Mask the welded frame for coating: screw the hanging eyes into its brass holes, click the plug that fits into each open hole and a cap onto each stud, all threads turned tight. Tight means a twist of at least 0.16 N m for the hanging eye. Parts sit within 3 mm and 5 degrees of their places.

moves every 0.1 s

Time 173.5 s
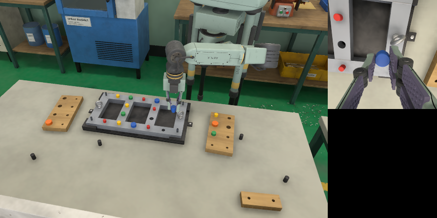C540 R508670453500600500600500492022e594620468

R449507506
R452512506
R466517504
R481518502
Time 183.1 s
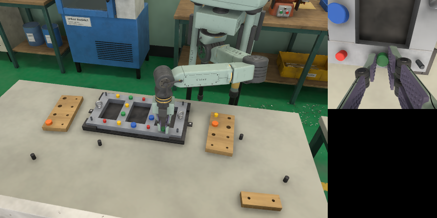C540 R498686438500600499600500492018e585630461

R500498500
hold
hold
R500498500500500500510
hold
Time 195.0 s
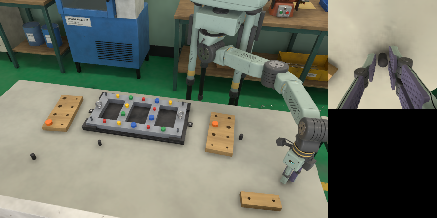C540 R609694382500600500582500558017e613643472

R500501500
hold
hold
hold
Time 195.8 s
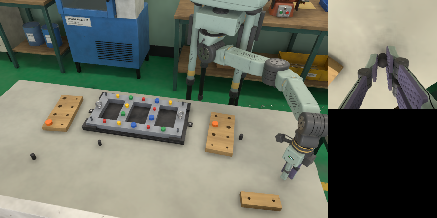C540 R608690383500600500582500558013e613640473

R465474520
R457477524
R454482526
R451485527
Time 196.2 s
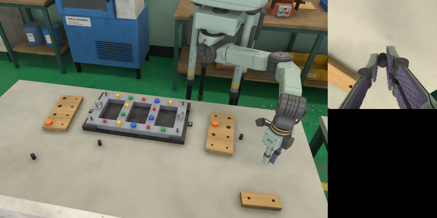C540 R591680392501600499582500558013e617635477

R451488527
R450489528
R450491528
R449492528
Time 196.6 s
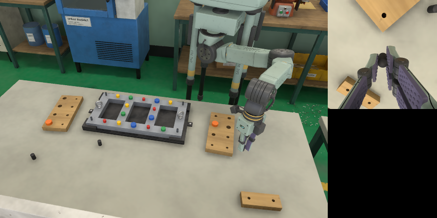C540 R568675405501600499582500558013e618632479

R450494527
R450494527
R451495527
R450496528
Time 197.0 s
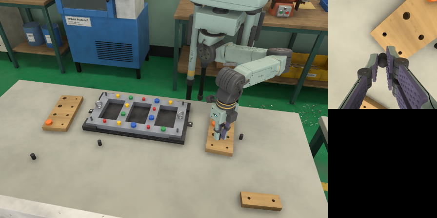C540 R548673416501600500582500558013e614629476

R450498527
R449499528
R449500528
R450502528
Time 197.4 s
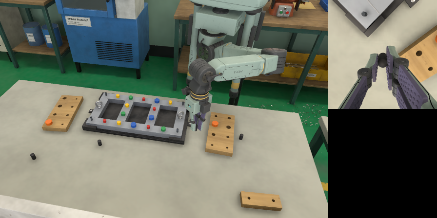C540 R529672426500600500582500558013e606626471

R454505525
R464508520
R476509514
R488506507
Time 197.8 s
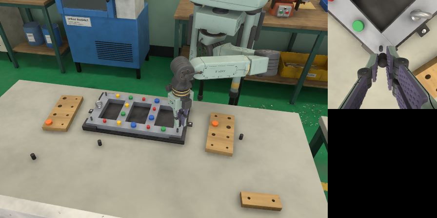C540 R513676435500600500582500558013e597626467

R496503502
hold
hold
R500505500
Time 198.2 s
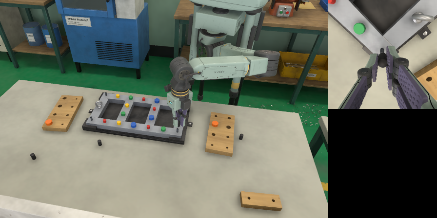C540 R513676436500600500582500558013e597626466

R499510500
R499514499
R499514499
R500514500
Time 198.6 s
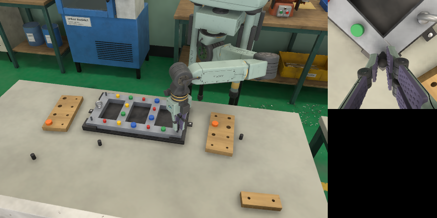C540 R512682435500600500582500558013e597629466

R500514500
R500512500
R500508500
R500507500
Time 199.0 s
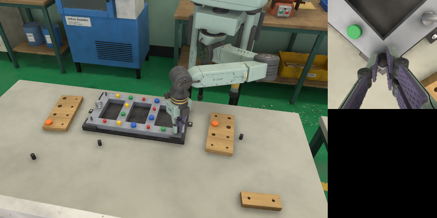C540 R512685435500600500582500558013e597630465

R500509500
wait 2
R500504500
R500499500
R500498500
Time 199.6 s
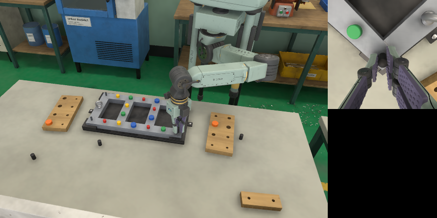C540 R512685435500600500582500558013e597630465

hold
hold
R500498500500500500510
R500498500500500500509
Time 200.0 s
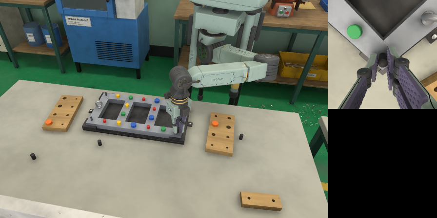C540 R512685435500600500582500558016e597630465

hold
hold
R500495500500500500509
R500484500
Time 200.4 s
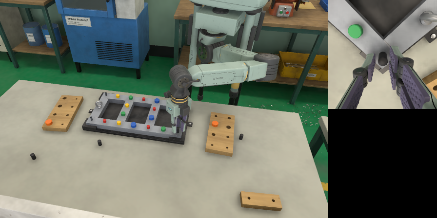C540 R512683435500600500582500558026e597630466

R507479500500499500500
R520482500500496500500
R535488499500493500500
R548493499500492500500
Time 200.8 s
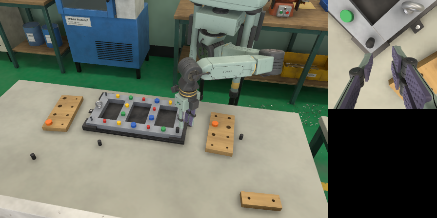C540 R520676435500600500578500562031e603627470

R555497499501493500500
R557500499501493500500
R555502499500493499500
R557504499500493499500
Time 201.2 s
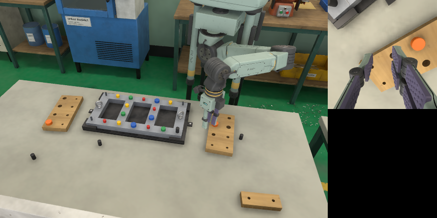C540 R543676435500600500571501570031e620628482

R557506499500493500500
R557508499501492500500
R555510499501492499500
R554514499500493499500
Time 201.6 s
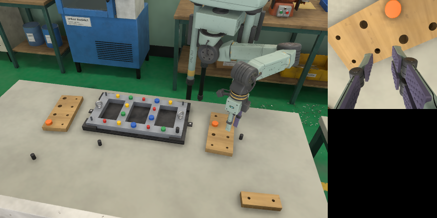C540 R569680435499600500562500578031e632632495

R545517499500494499500
R531519499500495499500
R516515499500496499500
R506508500
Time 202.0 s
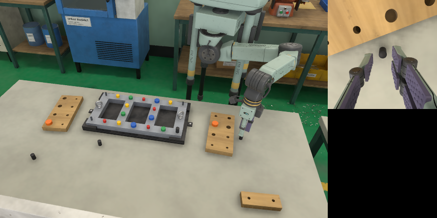C540 R581686434500600500557500582031e638637503

hold
hold
R499508500
R499516500
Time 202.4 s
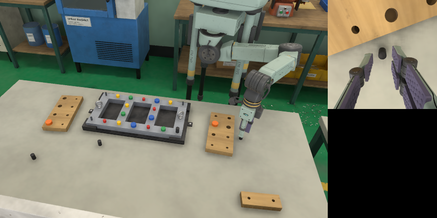C540 R581688434500600500557500582031e638638503

R499517500
R500513500500500500469
R500509500
R500506500
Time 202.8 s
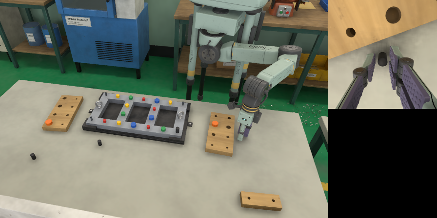C540 R581694434501600500557500582019e638640503

R500503500
hold
hold
R498488502
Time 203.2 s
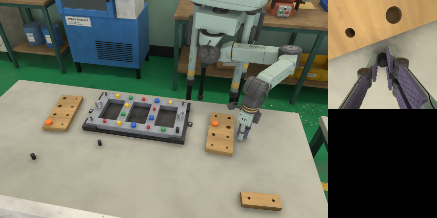C540 R581694434500600500557500582013e639641503

R494476505
R483467513
R472467521
R463471528
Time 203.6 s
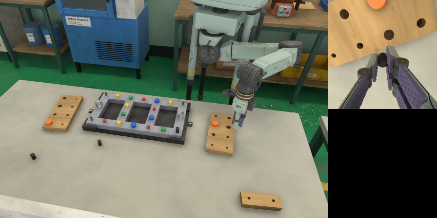C540 R572681441501600499557500582013e637634503

R458477532
R456484534
R455488534
R454491535
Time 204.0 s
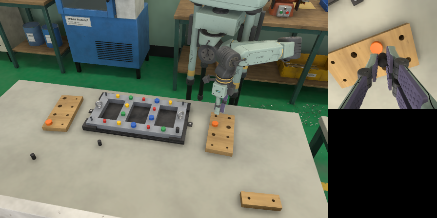C540 R554674455501600499557500582013e633627499

R453493536e481480483
R453496535
R453498535
R452501536e471498467
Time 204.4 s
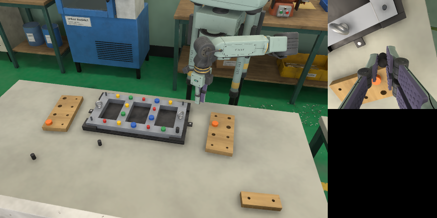C540 R534672469501600499557500582013e623618491

R456504533e470502467
R465508527e472501473
R476510519e480503480
R488507509e490507488
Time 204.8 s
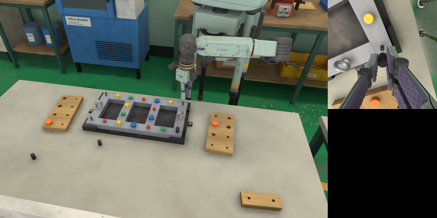C540 R522675479501600500557500582013e612619479

hold
R499500500
hold
R500501500
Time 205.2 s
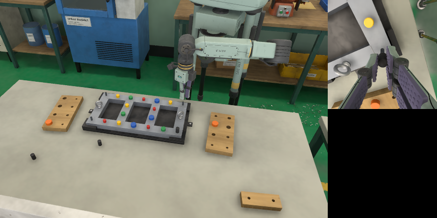C540 R521676480500600500557500582013e611620478

R500506499
R500510499
R500513500
R500514500
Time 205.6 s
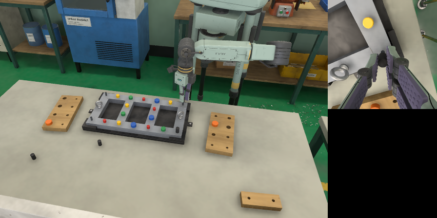C540 R521680480501600500557499582013e611621477

R501515500
R500513500
R500510500
R500507500
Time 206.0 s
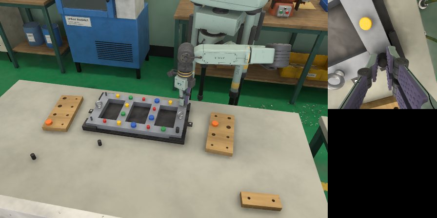C540 R521685480500600500557500582013e611623476

R500506500
R500507500
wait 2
R500503500
R500499500
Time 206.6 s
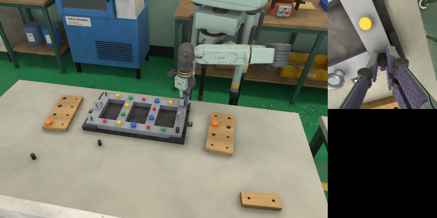C540 R521685480500600500557500582012e611623476

R500498500
hold
hold
R500498500500500500510
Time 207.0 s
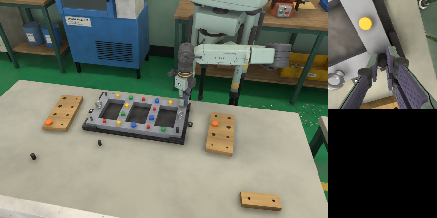C540 R521685480500600500557500582013e611623476

R500498500500500500509
hold
hold
R500494500500500500509
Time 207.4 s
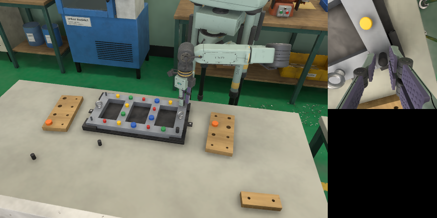C540 R521684480500600500557500582022e611623477

R500484500
R494479496
R483481490
R470487482e470499479
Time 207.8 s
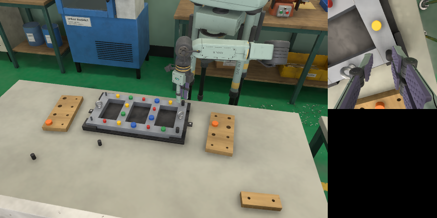C540 R516676477500600500557500582031e608620476

R459492476e458509470
R453495472
R452497471
R451498470
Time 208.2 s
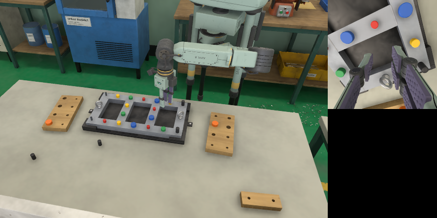C540 R497674465501600500557499582031e589621465

R451500470
R453502471
R452502471
R451503471
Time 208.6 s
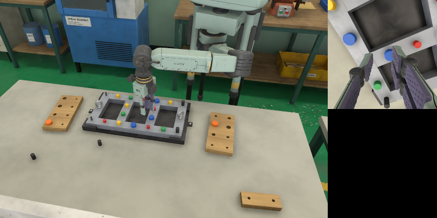C540 R477675453501600501557499582031e569622459

R451504470
R451505470
R451506470499500501500
R452507471
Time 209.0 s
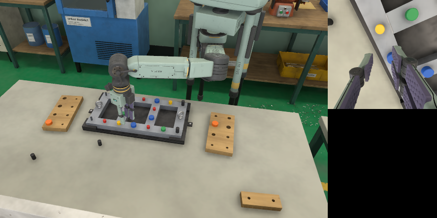C540 R459676442501600501557499582031e547625459

R452509470
R454511471e444509514
R454514471
R461516476
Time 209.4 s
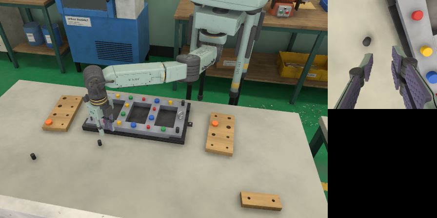C540 R440681430501600501557498582031e521631465

R473519484
R485515490
R494508495
hold
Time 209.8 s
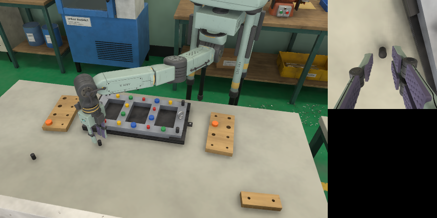C540 R432687426501600501557499582031e509636470

hold
hold
R500508500
R500515501
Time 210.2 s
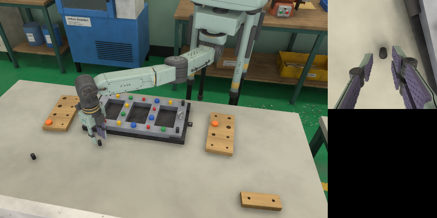C540 R432689426500600500557500582031e510636469

R500518501
R499513501500500501469
R500509500
R500505500
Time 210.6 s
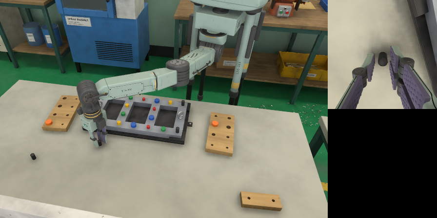C540 R432693426500600500557500582024e512638468

R500503500
hold
hold
R500489501
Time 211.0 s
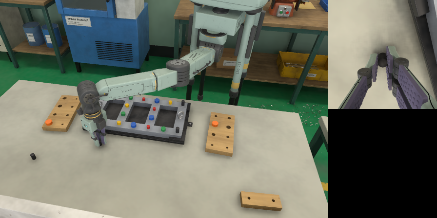C540 R432694426500600500557500582013e512639468

R500477503
R499463510
R499459518
R499460529
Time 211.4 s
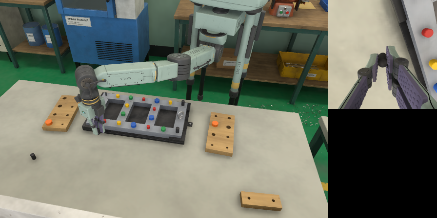C540 R431679431499600499557501582012e513632469

R498465539
R498473546501500499500
R497479550
R497487551
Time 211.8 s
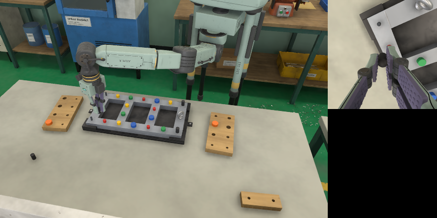C540 R431669448500600499557501582012e517624469

R497491553
R497496553
R497500553
R496503555
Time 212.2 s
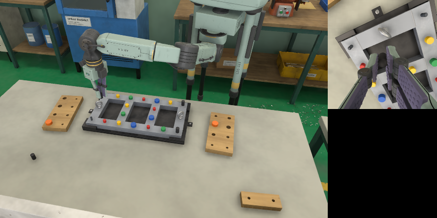C540 R429666470500600499557500582012e519620470

R497507553
R497512551
R497516548
R498518535
